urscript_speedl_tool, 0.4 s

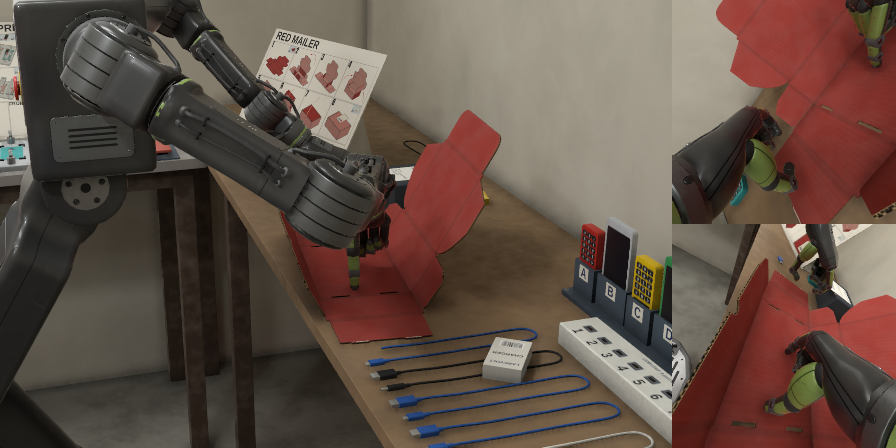R 27 655 1538, -1 100 0, 5 0 100, 55, tips 15 -1 124, 15 95 125, 6 44 74, -10 40 66, -21 39 60. L 6 630 1788, 19 98 6, -97 18 18, 30, tips 15 -16 111, 15 -78 111, 6 -44 72, -10 -41 65, -21 -39 59. Base. Camera 1471, 0 35 94, 100 1 0

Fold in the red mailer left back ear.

speedl(in_tool([-0.001, -0.001, 0.019, 0.00, 0.00, 0.00]), a=5) # right
rq_move(108) # right
set_thumb([0.000, 0.000, 0.000]) # right
set_index([0.000, 0.000, 0.000]) # right
set_middle([0.000, 0.000, 0.000]) # right
set_ring([0.000, 0.000, 0.000]) # right
set_little([0.000, 0.000, 0.000]) # right
speedl(in_tool([0.004, -0.008, 0.005, 0.09, -0.03, 0.15]), a=5) # left
rq_move(163) # left
set_thumb([0.000, 0.000, 0.000]) # left
set_index([0.000, 0.000, 0.000]) # left
set_middle([0.000, 0.002, 0.005]) # left
set_ring([0.000, 0.001, 0.003]) # left
set_little([0.000, 0.000, 0.000]) # left
set_base([0.000, 0.000, 0.000])
